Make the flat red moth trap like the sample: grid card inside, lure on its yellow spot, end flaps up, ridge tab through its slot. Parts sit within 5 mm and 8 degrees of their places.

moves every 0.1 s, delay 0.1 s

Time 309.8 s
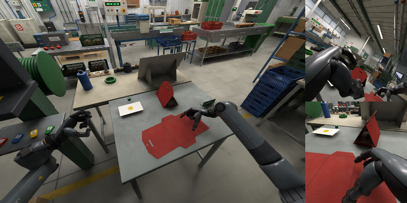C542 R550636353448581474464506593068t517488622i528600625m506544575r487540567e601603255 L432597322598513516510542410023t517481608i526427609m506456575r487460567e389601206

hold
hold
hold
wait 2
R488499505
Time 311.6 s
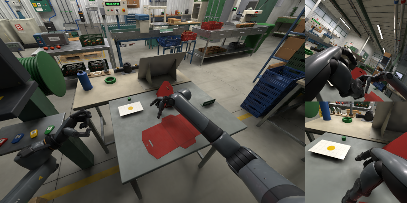C542 R499632375454587480469505595071t517487622i529605624m506544575r487540567e573603283 L432597322598513517510542410023t517481608i526427609m506456575r487460567e389601206

R453497519502502498500
R453497519502502498500
R454497518502502498500e464474521
R461497516502501498500e468473518
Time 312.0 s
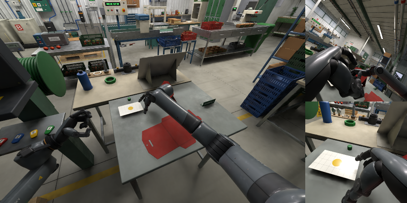C542 R478631384457589483471504596071t517487622i529605624m506544575r487540567e556597293 L432598322598513517510542410023t517481608i526427609m506456575r487460567e389601205

R472497513502501498500
R485499506
R496500502
hold
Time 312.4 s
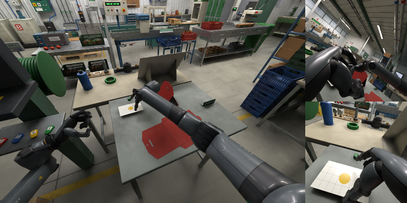C542 R465630389459590485472503596071t517487622i529605624m506544575r487540567e545588298 L432598322598512517510542410023t517481608i526427609m506456575r487460567e390601205

hold
hold
hold
hold
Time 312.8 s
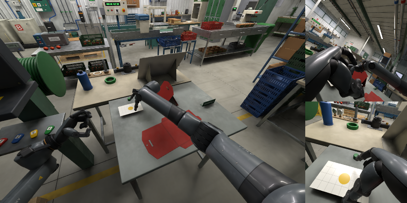C542 R465630389459590486472503596071t517487622i529605624m506544575r487540567e544588298 L432598322598513516510542410023t517481608i526427609m506456575r487460567e389601206

hold
hold
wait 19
R495506498
R491513496
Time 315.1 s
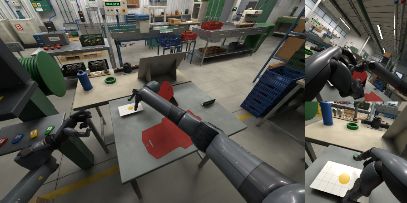C542 R465630389459590486473503596071t517487622i529605624m506544575r487540567e544588298 L432598322598513516510542410023t517481608i526427609m506456575r487460567e389601206

R490516495
R492516496
R493514497
R495512498
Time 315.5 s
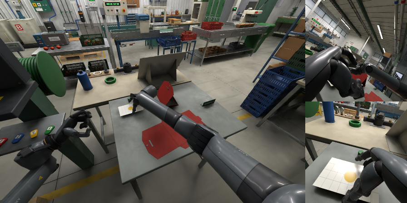C542 R461637387459590486473503596071t517487622i529605624m506544575r487540567e541589297 L432598322598513517510542410023t517481608i526427609m506456575r487460567e390601206

R497507499
hold
hold
hold
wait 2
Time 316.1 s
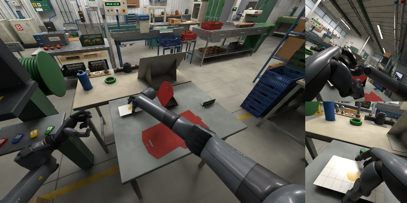C542 R460639387459590486473503596071t517487622i529605624m506544575r487540567e539590296 L432598322598513516510542410023t517481608i526427609m506456575r487460567e390601206

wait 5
Rt500509502i500497501
Rt500511501i499491501
Rt500509501i499489501
Rt500502500i500495501
Rt500507502i500496502m500500498r500500498
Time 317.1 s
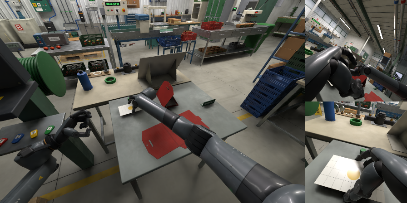C542 R460639387459590486473503596062t517494623i528600624m506544575r487540567e539590296 L432598322598513516510542410023t517481608i526427609m506456575r487460567e390601206

Rm500500497r500500497
R500497499t501510502i500493502m500500497 L500501502
R503487498500498500500t501508501m500500497r500500497 L502503508497497501500
R508479496500495500500m500500497r500500497 L503506516495494503500
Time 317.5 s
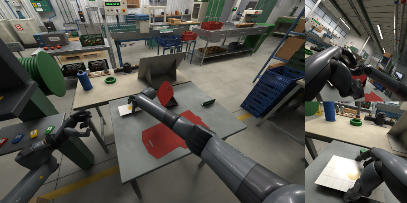C542 R460638387459590486472503596061t516495624i529601625m506544572r487540564e539590296 L432598322598513517510541410023t517481608i526427609m506456575r487460567e390601206

R517482492500489500500 L505509523493492504500
R525490488499484500500i499492501m500500497r500500497 L506511529491490505500
R528495486499481501500 L506512531490489506500
R528497486500481501500 L506512532490489506500
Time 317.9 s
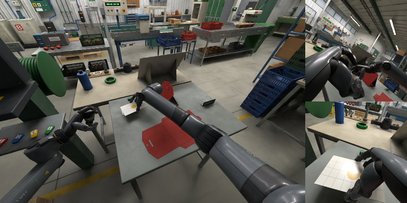C542 R468632382462590478455503589061t516495623i529601625m506544569r487541561e548590297 L434603334594521527520531407023t517481608i526427609m506456575r487460567e387600210

R527498486500481500500 L506512532490489506500
R527499485499481500500 L507512531490489506500
R527498485499481500500 L507512532490489505500
R528499485499480500500 L507511532491489505500
